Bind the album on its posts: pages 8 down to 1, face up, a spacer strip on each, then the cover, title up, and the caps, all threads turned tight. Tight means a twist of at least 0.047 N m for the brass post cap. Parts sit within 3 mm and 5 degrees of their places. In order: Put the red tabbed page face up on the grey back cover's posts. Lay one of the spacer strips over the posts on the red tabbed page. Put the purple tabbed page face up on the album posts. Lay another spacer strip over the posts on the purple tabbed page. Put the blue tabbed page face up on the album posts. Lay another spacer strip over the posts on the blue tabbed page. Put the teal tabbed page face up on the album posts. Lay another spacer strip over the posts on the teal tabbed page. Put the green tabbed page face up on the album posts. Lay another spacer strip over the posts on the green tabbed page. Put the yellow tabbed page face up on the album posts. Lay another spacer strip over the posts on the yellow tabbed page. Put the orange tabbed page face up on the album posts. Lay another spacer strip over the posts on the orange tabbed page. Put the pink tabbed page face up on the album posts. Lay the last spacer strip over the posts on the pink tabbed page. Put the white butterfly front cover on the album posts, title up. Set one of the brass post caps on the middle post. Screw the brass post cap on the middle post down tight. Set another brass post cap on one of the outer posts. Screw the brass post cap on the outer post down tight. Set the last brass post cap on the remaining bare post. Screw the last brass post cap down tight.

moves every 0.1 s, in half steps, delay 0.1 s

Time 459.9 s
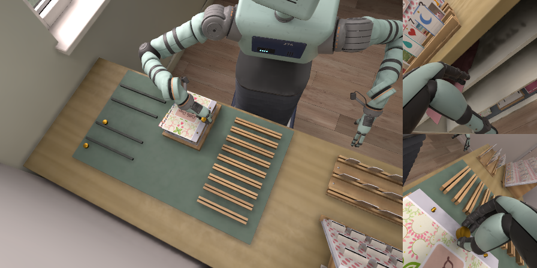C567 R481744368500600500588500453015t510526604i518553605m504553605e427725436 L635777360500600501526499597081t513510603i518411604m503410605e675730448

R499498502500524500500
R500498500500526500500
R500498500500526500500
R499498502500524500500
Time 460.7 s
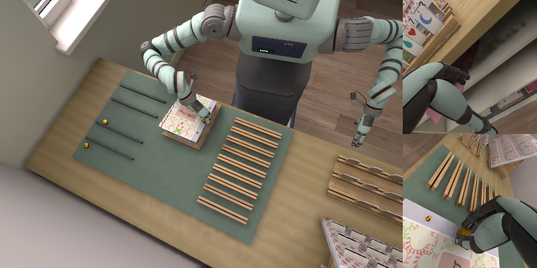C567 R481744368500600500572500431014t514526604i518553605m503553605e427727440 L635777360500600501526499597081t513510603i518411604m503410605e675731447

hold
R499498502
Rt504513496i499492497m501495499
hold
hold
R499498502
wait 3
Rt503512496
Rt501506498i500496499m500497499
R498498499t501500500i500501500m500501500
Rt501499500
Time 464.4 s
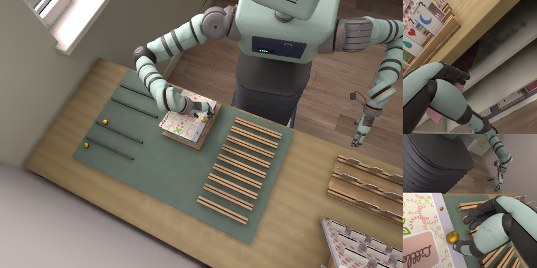C567 R481736368500600500598500521030t513518605i518561605m503561606e426715423 L635777360500600501526499597081t513510603i518411604m503410605e675730448

R502496501497406501500
R501496503500406500500
R501498503500406500500
R502498501498406499500
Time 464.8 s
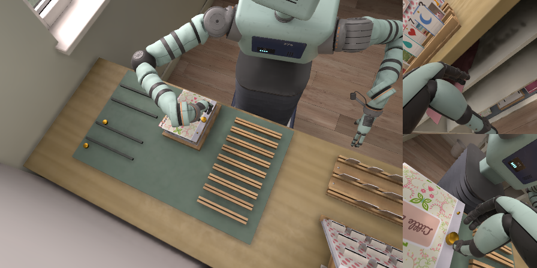C567 R481736368500600500560500580030t513518605i518561605m503561606e430703409 L635777360500600501526499597081t513510603i518411604m503410605e675730448

R502496501498406499500
R501496503500406500500
R501498503499406502500
R499498502500422500500
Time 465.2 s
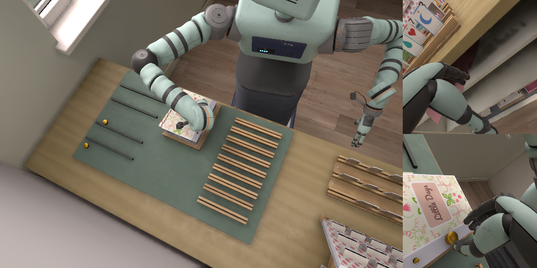C567 R481736368500600500493500600030t513518605i518561605m503561606e436688398 L635777360500600501526499597081t513510603i518411604m503410605e675730448

R499496502500444500500
R498496503500468500500
hold
R501498503
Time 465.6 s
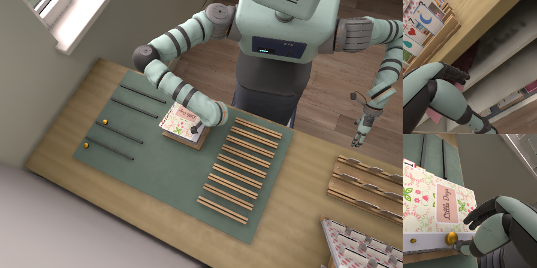C567 R481736368500600500458500591030t513518605i518561605m503561606e440679394 L635777360500600501526499597081t513510603i518411604m503410605e675730448

hold
hold
R494498498500498500500
R483498494498494499500
R465500485498488499500
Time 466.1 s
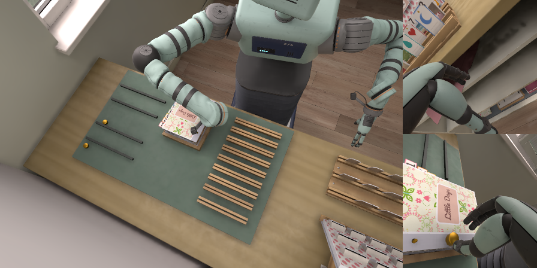C567 R480736368500600500456500590030t513518605i518561605m503561606e440679394 L635777360500600501526499597081t513510603i518411604m503410605e675730448

R442502475500480500500
R424502466500474500500
R411502458499468502500
R402504453499466502500
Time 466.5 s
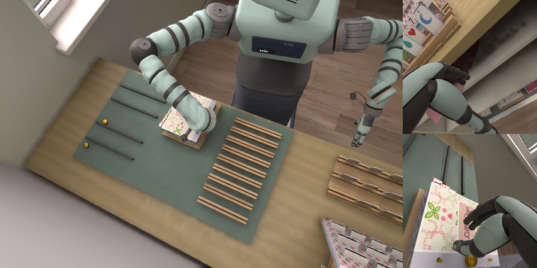C567 R466737361501600500442500582030t513518605i518561605m503561606e439674397 L635777360500600501526499597081t513510603i518411604m503410605e675730448

R399504453499464502500
R399504453497464501500
R399506453497464501500e492508509
R399510453499464502500e491520504
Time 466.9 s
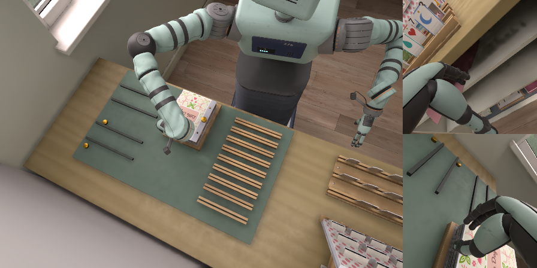C567 R445738350501600501423500564030t513518605i518561605m503561606e439671400 L635777360500600501526499597081t513510603i518411604m503410605e675730448

R401514454499466502500e492524502
R401518454497466501500e494524498
R401518454496464502500e494530494
R403522455496464502500e496534491
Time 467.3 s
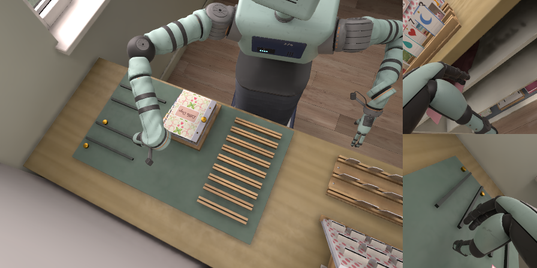C567 R423742339501600501409501542030t513518605i518561605m503561606e437675400 L635777360500600501526499597081t513510603i518411604m503410605e675730448

R404522454497466501500e501542484
R409518457497468501500e505542482
R421516464496472502500
R442512473496478502500
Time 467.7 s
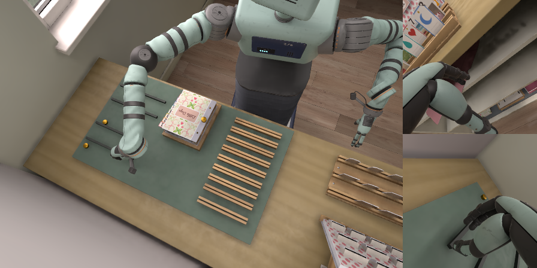C567 R402747329501600501402501518030t513518605i518561605m503561606e437683398 L635777360500600501526499597081t513510603i518411604m503410605e675730448

R462508481499486502500
R482504491499492502500
R495500497
hold
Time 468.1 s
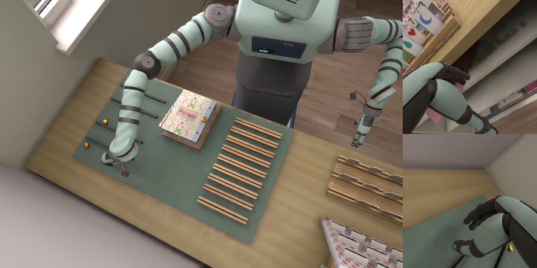C567 R395749326500600501400500509030t513518605i518561605m503561606e439688394 L635777360500600501526499597081t513510603i518411604m503410605e675730448

hold
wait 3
R502496504
hold
hold
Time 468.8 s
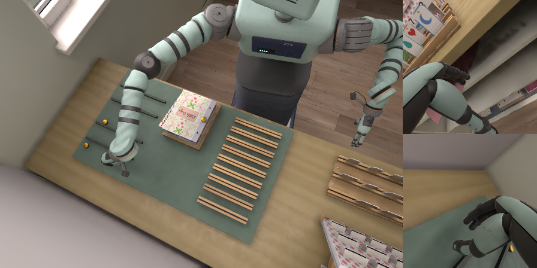C567 R395749326500600500400500509030t513518605i518561605m503561606e439688394 L635777360500600501526499597081t513510603i518411604m503410605e675730448

L502498501
L511498502
L524496503
L542496505
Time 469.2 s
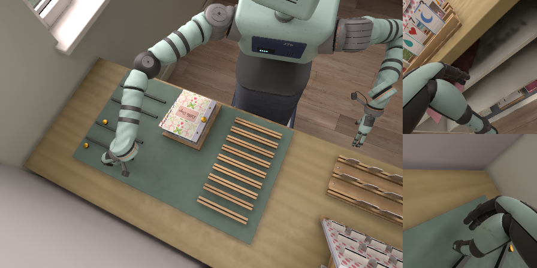C567 R395749326500600500400500509030t513518605i518561605m503561606e439688395 L637777360500600501526499597081t513510603i518411604m503410605e675730448

L563498505
L584498506
L596498506e513450517
L588498506
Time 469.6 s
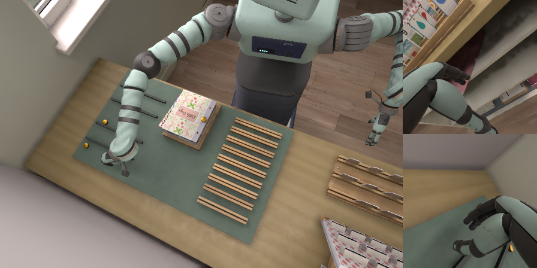C567 R395749326500600500400500509030t513518605i518561605m503561606e439688395 L652777361500600501526499596081t513510603i518411604m503410605e678720452

L572498505
L549496505
L530498505
L515498502
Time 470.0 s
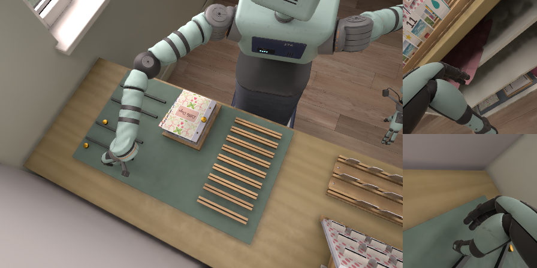C567 R395749326500600500400500509030t513518605i518561605m503561606e438688395 L666777362499600501526500597081t513510603i518411604m503410605e679713453

hold
hold
hold
B499497500
B497487500
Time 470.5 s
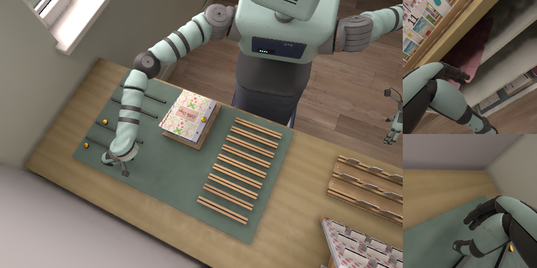C567 R395749326500600500400500509030t513518605i518561605m503561606e438688395 L667777362500600501526499597081t513510603i518411604m503410605e679712453

B493473500
B490460500
B487451500
R495500504 B486444500
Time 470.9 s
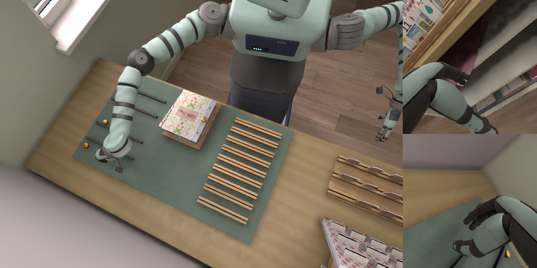C567 R386749331500600501400500509030t513518605i518561605m503561606e429688400 L658778367499600501526499597081t513510603i518411604m503410605e670712459

B486442500
B486445500
B487452500
B490461501
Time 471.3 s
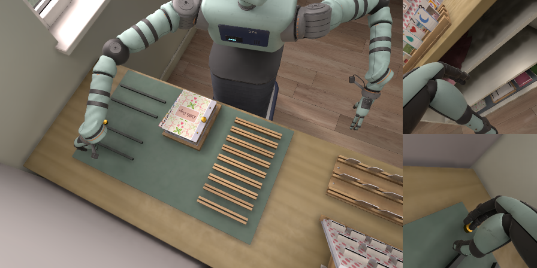C567 R363749344500600500400500509030t513518605i518561605m503561606e407688412 L635777380500600501526499597081t513510603i518411604m503410605e648712471

B493473500
B497487500
hold
hold
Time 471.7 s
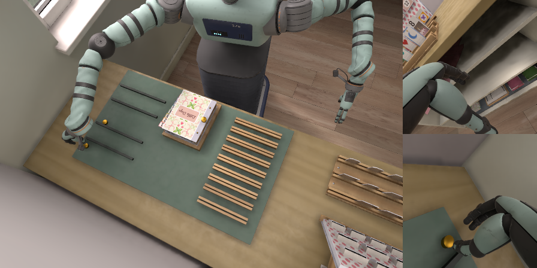C567 R351749350501600500400501509030t513518605i518561605m503561606e396688418 L623776386500600500526500597081t513510603i518411604m503410605e636712477

hold
hold
hold
hold
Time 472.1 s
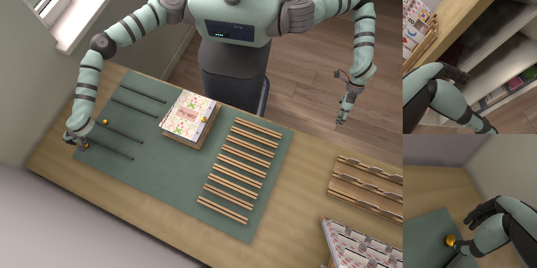C567 R353749349500600501400500509030t513518605i518561605m503561606e396688418 L624777386500600501526499597081t513510603i518411604m503410605e637712478

hold
hold
hold
R500502504
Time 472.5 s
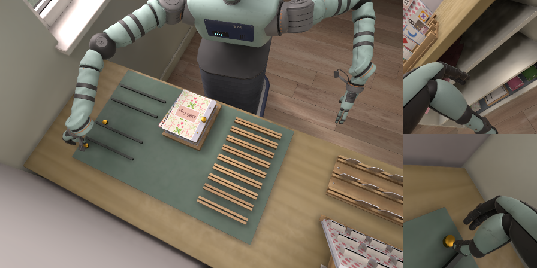C567 R353749349500600500400500509030t513518605i518561605m503561606e396688418 L624777386500600501526499597081t513510603i518411604m503410605e637712478

R500510504
R501520506
R501528506
R501532506
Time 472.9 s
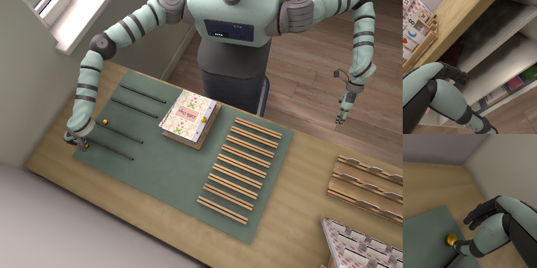C567 R353752350500600500400500509030t513518605i518561605m503561606e396689418 L624777386500600501526499597081t513510603i518411604m503410605e637712478

R501534506
R501528506
R501520506
R502508501
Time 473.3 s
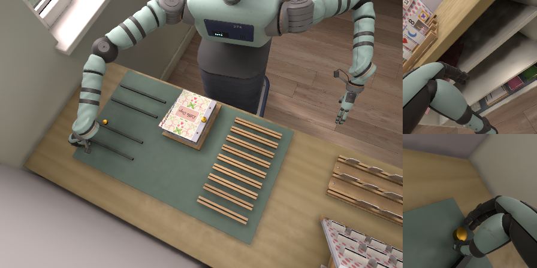C567 R353760351500600501400500509030t513518605i518561605m503561606e396693418 L624777386500600501526499597081t513510603i518411604m503410605e637712478

R502502501
R501500503
hold
R501498503498500499500
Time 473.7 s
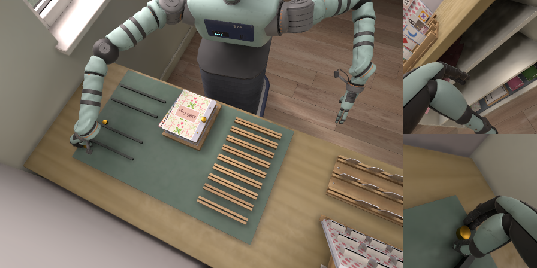C567 R353761350500600500400500509030t513518605i518561605m503561605e396694418 L624777386500600501526499597081t513510603i518411604m503410605e637712478

hold
hold
Rt500504500i500497500m500497500
Rt500506500i500495500m500495500
Ri500495500
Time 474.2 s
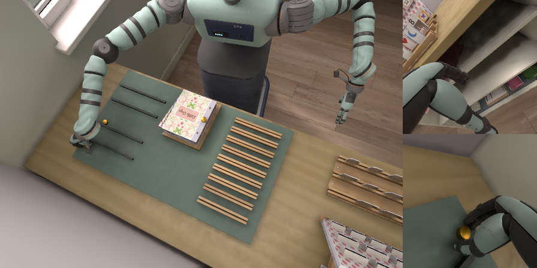C567 R353761350500600500400500509028t513520605i518560605m503560605e396694418 L624777386500600501526499597081t513510603i518411604m503410605e637712478

Rt500505500i500495500m500494500
Rt500504500i500495500m500494500
Rt500504500i500495500m500494500
Rt500499500i500499500m500494500
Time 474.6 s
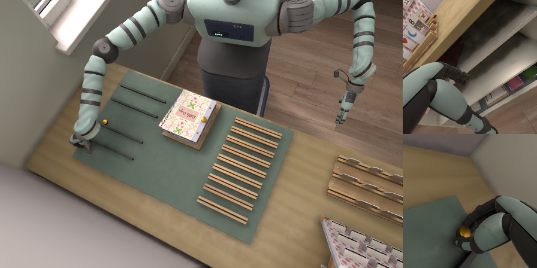C567 R353761351500600500400500509018t513524605i518555606m503554606e396694418 L624777386500600501526499597081t513510603i518411604m503410605e637712478

Rt500502499i500497499m500499499
Rt500507498i499495499m500498499
Rt501513497i499493498
Rt501513497i499492498m500497499
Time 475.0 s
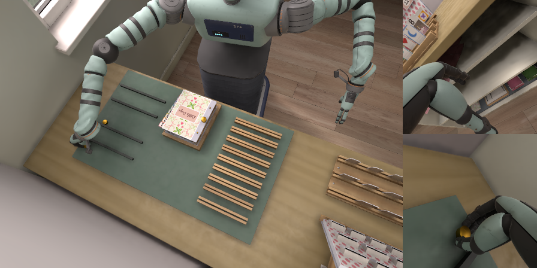C567 R353761350500600500400500509016t513525605i518554606m503552606e396694418 L624777386500600501526499597081t513510603i518411604m503410605e637712478

Ri500491497m500496498
hold
hold
R501496503
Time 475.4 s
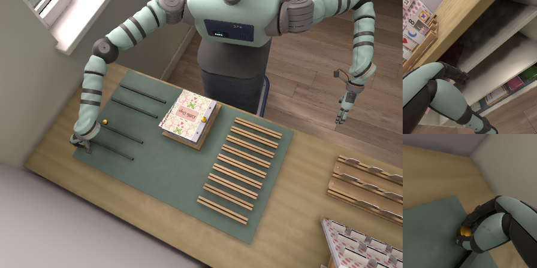C567 R353761351500600500400500509014t513526605i518553605m503552605e396694418 L624777386500600501526499597081t513510603i518411604m503410605e637712478

R501494503
R499488502
R501482503
R503476502
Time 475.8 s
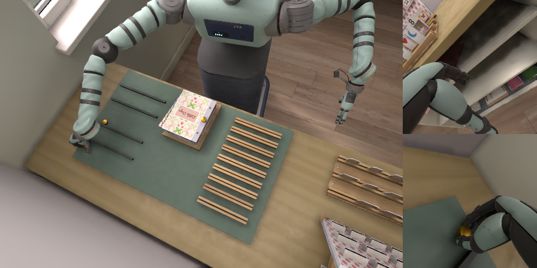C567 R353760350500600500400500509014t513526605i518553605m503552605e395694418 L624777386500600501526499597081t513510603i518411604m503410605e637712478

R508470503500498500500
R524470503500494500500
R544472502500490500500
R566474504500486500500
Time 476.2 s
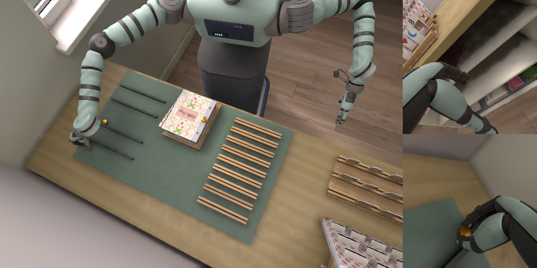C567 R357755351500600500400500506014t513526605i518553605m503552605e394690420 L624777386500600501526499597081t513510603i518411604m503410605e637712478

R585476504500482500500
R599478504500480500500
R608480502501478498500
R609480503501476498500
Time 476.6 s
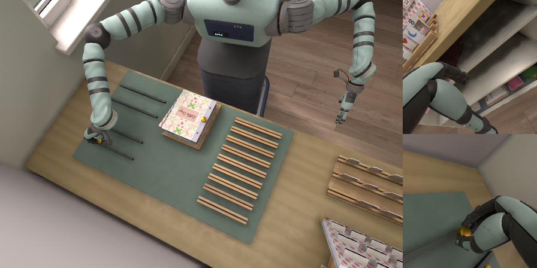C567 R376750351499600499400499492014t513526605i518553605m503552605e392682424 L624777386500600501526499597081t513510603i518411604m503410605e637712478

R609478503501476498500
R610480501501476498500
R610480501501476498500
R611480504501476498500
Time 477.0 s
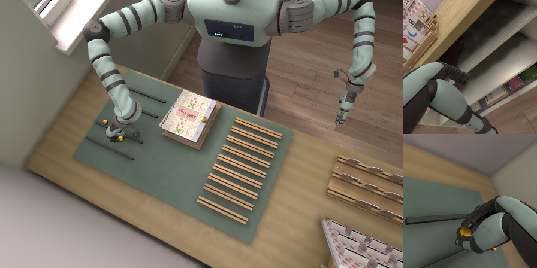C567 R400746351500600500404500473014t513526605i518553605m503552605e394677423 L624777386500600501526499597081t513510603i518411604m503410605e637712478

R611480504500474500500
R610482506500472500500
R608484509501472498500
R610484510501470498500
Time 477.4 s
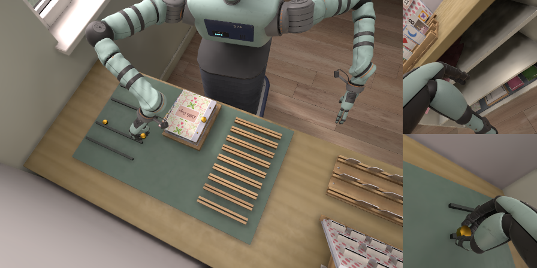C567 R424743352499600500411499455014t513526605i518553605m503552605e400673418 L624777386500600501526499597081t513510603i518411604m503410605e637712478

R608484512501468498500
R607484513501468498500
R606484515499468497500e539496468
R604488516499468497500e539502468
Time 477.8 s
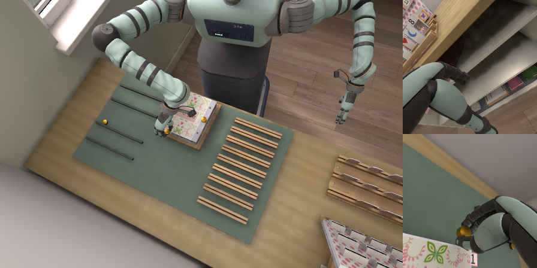C567 R449740354500600500424500435014t513526605i518553605m503552605e408670411 L624777386500600501526499597081t513510603i518411604m503410605e637712478

R594490512501470498500
R576492510500476500500
R557496510500482500500
R533498507501488498500
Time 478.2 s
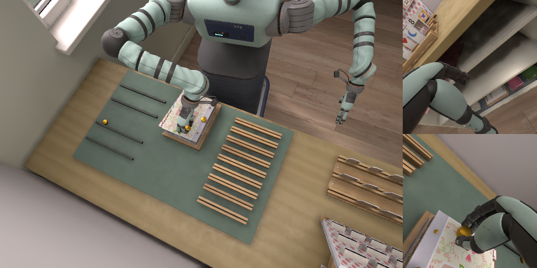C567 R468738357499600500439500421014t513526605i518553605m503552605e417669404 L624777386500600501526499597081t513510603i518411604m503410605e637712478

R515500502499494497500
R503500502
hold
hold
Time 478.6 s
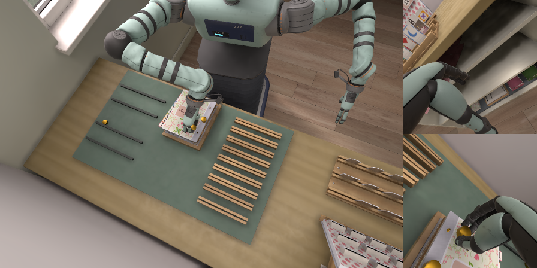C567 R472739357501600500443500418014t513526605i518553605m503552605e419670403 L624777386500600501526499597081t513510603i518411604m503410605e637712478

hold
hold
R496496502
Rt502512496i499492498m501497499
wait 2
R500498500
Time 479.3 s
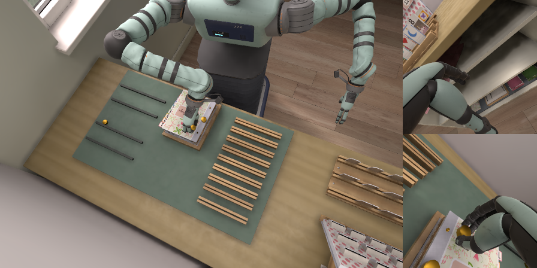C567 R471739357501600500443500418014t513526604i518554606m504552605e419670403 L624777386500600501526499597081t513510603i518411604m503410605e637712478

R504500498
R508504495
R511508493
R510508492
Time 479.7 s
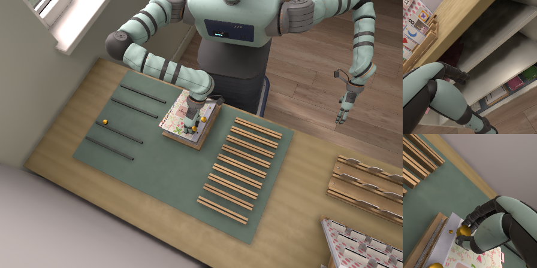C567 R473740356500600500442500418014t513526604i518554606m504552605e420670402 L624777386500600501526499597081t513510603i518411604m503410605e637712478

R509508494
R506508499
R500508500
R499506502
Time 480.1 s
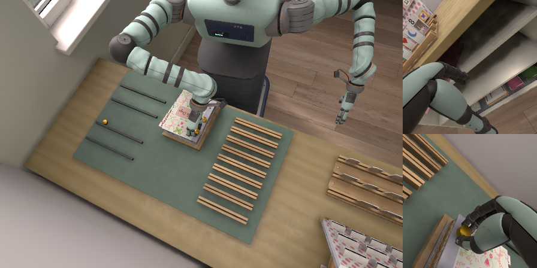C567 R475742355500600500442500418014t513526604i518554606m504552605e423672400 L624777386500600501526499597081t513510603i518411604m503410605e637712478

R499504502
hold
hold
hold
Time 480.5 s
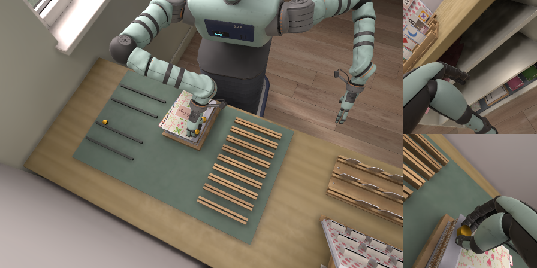C567 R475743354501600500442500418014t513526604i518554606m504552605e423673400 L624777386500600501526499597081t513510603i518411604m503410605e637712478

R498498503
R498494503
R497488505
R494482506
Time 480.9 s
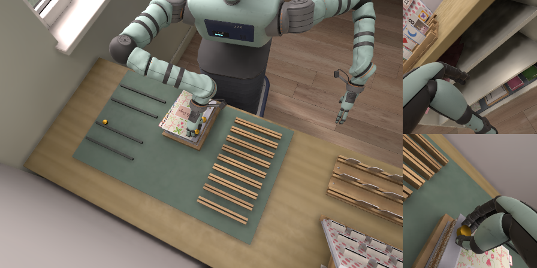C567 R474743355501600500442500418014t513526604i518554606m504552605e422673400 L624777386500600501526499597081t513510603i518411604m503410605e637712477

R490480508
R489480510
R489486510
R490490508
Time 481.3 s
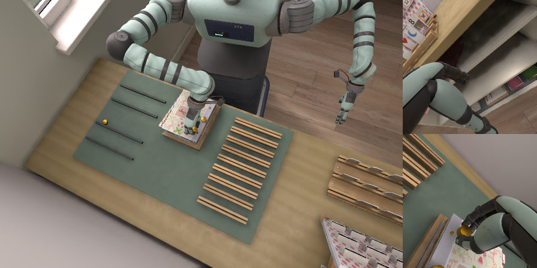C567 R473739356501600500443500418014t513526604i518554606m504552605e421670402 L624777386500600501526499597081t513510603i518411604m503410605e637712478

hold
hold
hold
R502500501
R503502499
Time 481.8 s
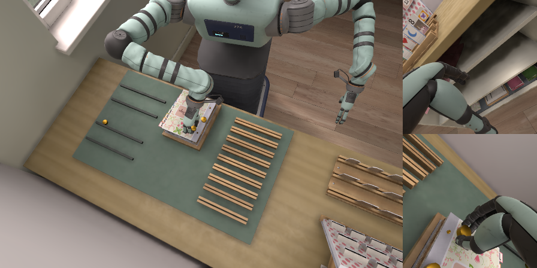C567 R472739356501600500442500418014t513526604i518554606m504552605e420670403 L624777386500600501526499597081t513510603i518411604m503410605e637712478

R507504497
R509506496499500502500
R508508495
R507508497
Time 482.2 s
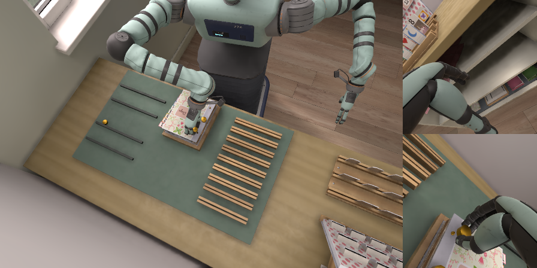C567 R473740355500600500442500418014t513526604i518554606m504552605e422671401 L624777386500600501526499597081t513510603i518411604m503410605e637712478

R503508499
R500508500
R499506502
R500502504
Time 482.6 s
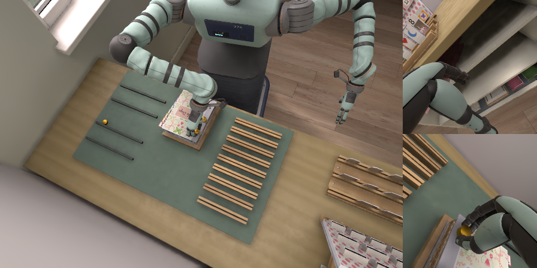C567 R474743355500600500442500418014t513526604i518554606m504552605e423672400 L624777386500600501526499597081t513510603i518411604m503410605e637712478

R500500504
R499502502
Rt500511497i499491497
hold
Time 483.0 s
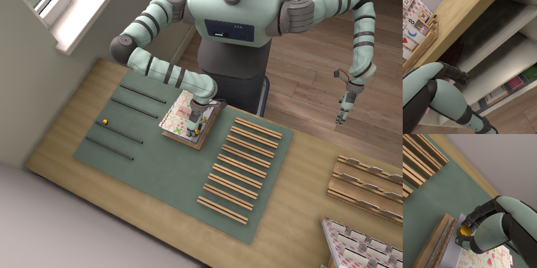C567 R475744355500600500443500418014t514526604i518554606m504552605e423673400 L624777386500600501526499597081t513510603i518411604m503410605e637712478

hold
R498496503500514500500
R498496503501532498500
R499496502501564498500e543506480
